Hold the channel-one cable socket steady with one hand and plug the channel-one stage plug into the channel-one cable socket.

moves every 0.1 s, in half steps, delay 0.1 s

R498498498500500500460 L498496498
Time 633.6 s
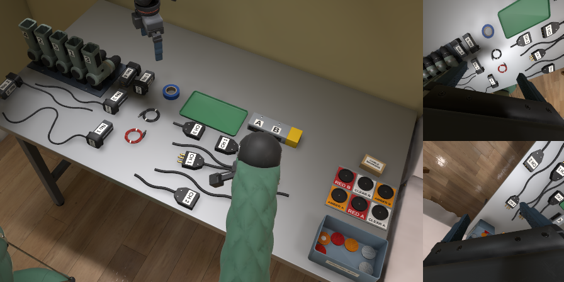C554 R530725362500600500458500591110e499686241 L464715489500600500542500409110e342677519

R493504507500504500460
R485514524500508500460
R472528545500512500461
R461540568500518500500
R454548579500522500500e521506573
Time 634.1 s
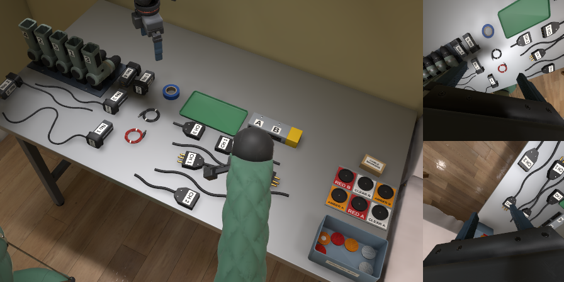C554 R528728367500600500462500593069e500687245 L464715489500600500542500409110e342677518

R451550582500524500500e520504579
R451550584502526498500e520508583
R451552584502524498500e519514585
R451552582502524500500e517516589
R451552582502524500500
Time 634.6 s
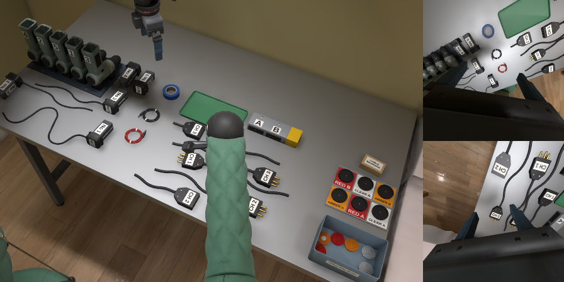C554 R514743392500600500485500599069e504687263 L464715489500600500542500409110e342677518

R453550583502524500500
R451552584500524500500
R453550583500524500500e505520601
R451552582500524500500e501520599
R451550582502524498500e498522596
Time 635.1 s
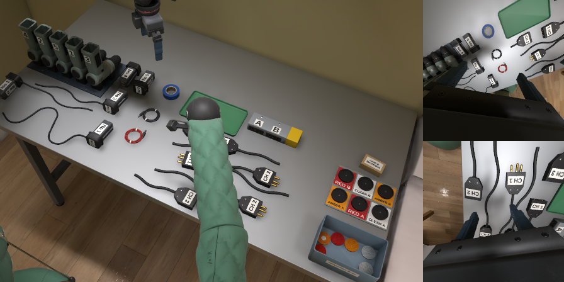C554 R502757414500600499507501600069e507690286 L464715489500600500542500409110e342677518

R451548580502524498500e496526598
R459540569502522500500e495528586
R469532553502516500500e495526568
R480520530502510500500e496520544
hold
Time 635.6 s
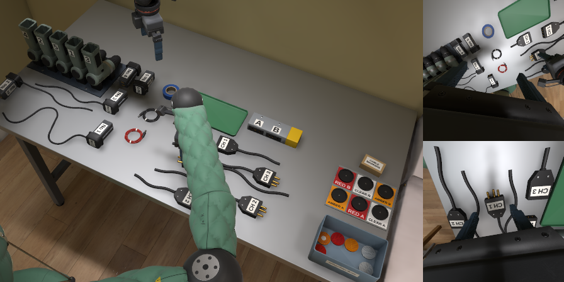C554 R492769432500600500526500597069e506694306 L464715489500600500542500409110e342677518

R498496500 L499496496
hold
hold
hold
hold
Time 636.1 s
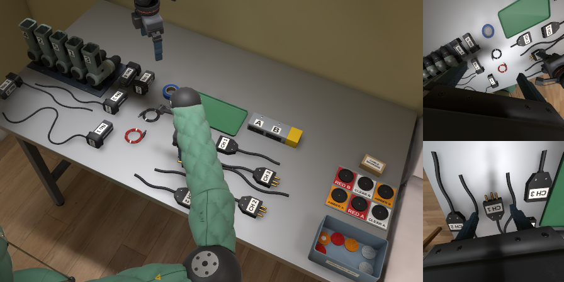C554 R491769433500600500527500596069e505694308 L464715489500600500542500409110e342677518

R499494496
hold
hold
hold
R500510498
R500526498
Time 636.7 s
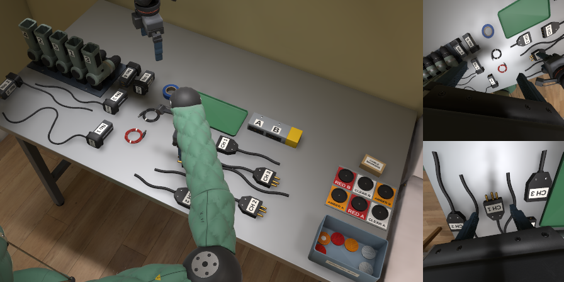C554 R491769433500600500527500596069e505694308 L464715489500600500542500409110e342677518

R500542498
R498550498
R498548498
R500538498
R498528498
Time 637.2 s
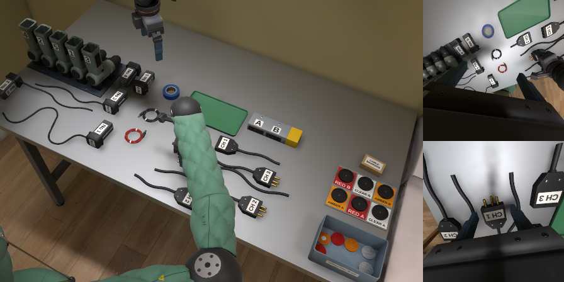C554 R492779433500600500527500596069e506700309 L464715489500600500542500409110e342677518

R498518498
R498506498
hold
hold
R500496498500498500460
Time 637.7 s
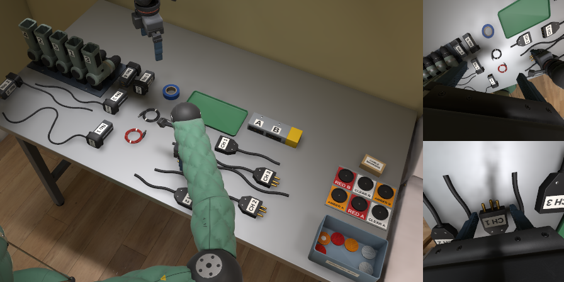C554 R492784433500600500527500596069e507703310 L464715489500600500542500409110e342677518

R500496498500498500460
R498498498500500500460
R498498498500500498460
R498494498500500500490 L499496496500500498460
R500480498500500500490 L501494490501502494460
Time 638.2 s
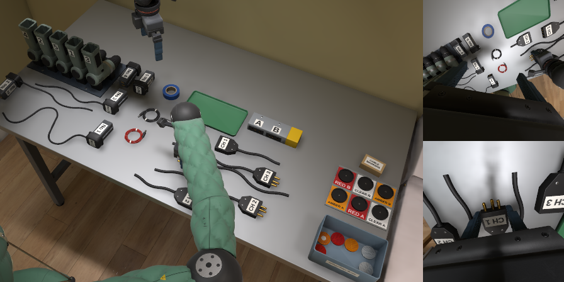C554 R492784433501600500526500597054e507703310 L464715489500600500542500409110e342677518

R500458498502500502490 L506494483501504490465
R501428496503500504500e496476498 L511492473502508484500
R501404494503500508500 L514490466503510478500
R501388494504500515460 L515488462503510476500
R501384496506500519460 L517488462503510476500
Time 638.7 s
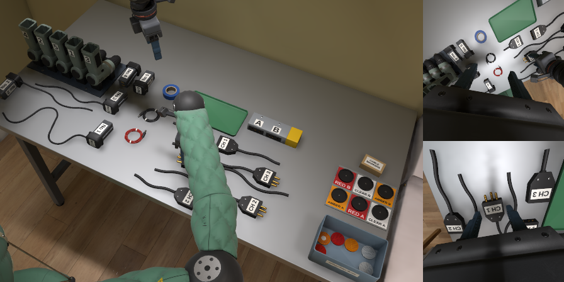C554 R492768432496600502526500597049e506697307 L467714483513599501537496407069e340678519

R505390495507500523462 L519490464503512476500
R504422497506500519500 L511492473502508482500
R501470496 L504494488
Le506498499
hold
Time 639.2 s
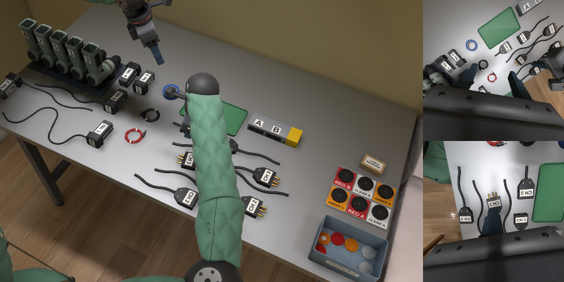C554 R493750432482598506526499597000e506694302 L470712478527596502530493405069e338680520

R498498498
R499496496500500500540 L499496496
R498504498500500498540
R496516498499500494540
R494532499497500492540
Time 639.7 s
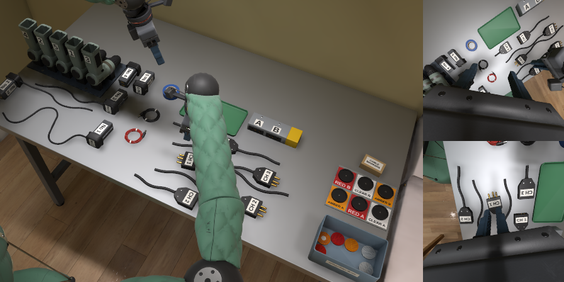C554 R493751432483598505526499597012e506694302 L470713478527596502530493405069e338679520

R494542499496500487535
R494550499496500485500
R494550499496500485500
R496550499496500485500
R496550499498500488500e499516526
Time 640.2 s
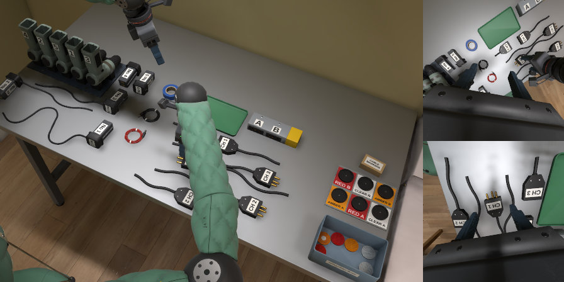C554 R491764432495600501526500597069e506695305 L470713478527596502530493405069e338679520

R496554499499498492500e499518524
R496556498e501528520
R498556498500500498500e504538517
R500548498
R500540498
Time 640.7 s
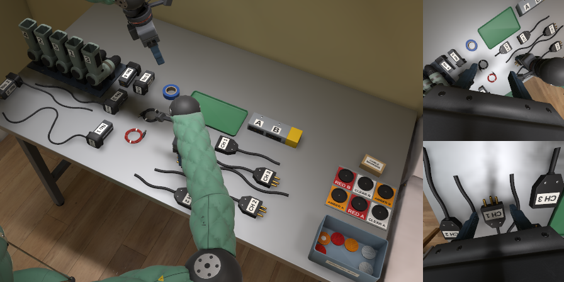C554 R491779433500600500525500597069e506699309 L470713478527596502530493405069e338679520

R499530496
R498516498
R498504498
R498498498500500500500
R500496498500500500460
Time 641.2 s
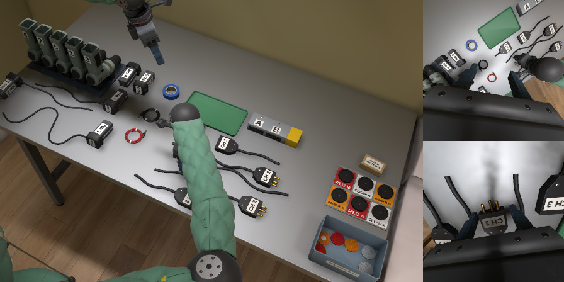C554 R491785433500600500525500597069e507703309 L470713478527596502530493405069e338679520

R500496498500500500460
R500498498500500500460
R498498498500500500460
R498498498500500500490
R498486498500500500490 L501496494500502498500
R500468498500500500490 L504494488501502494500
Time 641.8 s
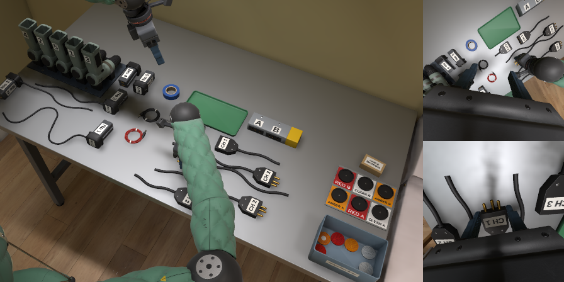C554 R491784433500600500525500597054e507703309 L470713478527596502530493405069e338679520

R500440498502500502500 L507492481502504488500
R501414496503500506500 L509490473502508484500
R501394494504500513500e497474490 L512490469503510480500
R503384494504500517500e498476488 L512490467503508480500
R505384495505498521500e499488490 L512488469503508480500
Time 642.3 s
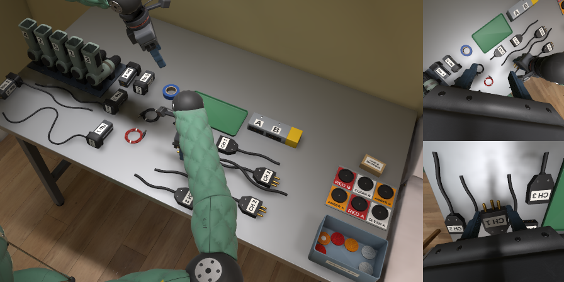C554 R491768432495600502526499597054e506697306 L472711473537593501524491403069e337680520

R507386493507498527500e502498488 L514488468503510478500
R507392493510500532500e504506488 L514490468503510478500
R507398493510500535500e503512490 L514490468503508480500
R507404491511498538500 L512488467503508480500
R507408491511498538500 L512488467501510480500
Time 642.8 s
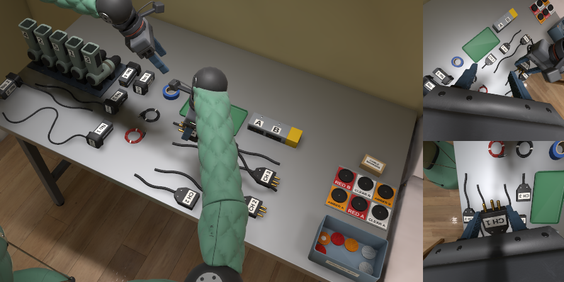C554 R493740431471595509525499597054e507694300 L476709466553585500515490402069e335682521

R507414491511500538500 L512488467501510480500
R507418493511500538500 L512488467503510478500e504508502
R507422491511498540500 L512488467503510478500e504506502
R505426491511498540500 L511486465503510480500
R507430491513500540500 L512486465503508480500
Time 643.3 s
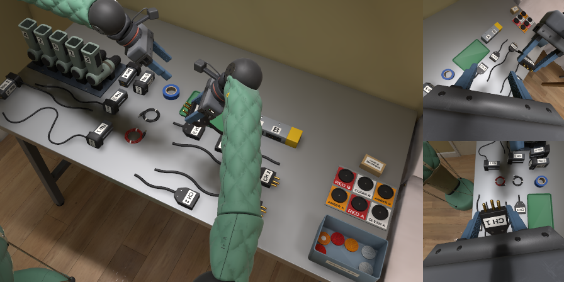C554 R495718430440578517524498597054e508700298 L480707458568573496505490401069e334684522

R507434491513500540500e504536515 L512488465503508478500
R507438491511498540500 L512488467503510478500
R507442491511498538500 L510488467501510480500
R505450493511500538500 L510486467501510480500
R505452491511500540500 L510486467503510480500
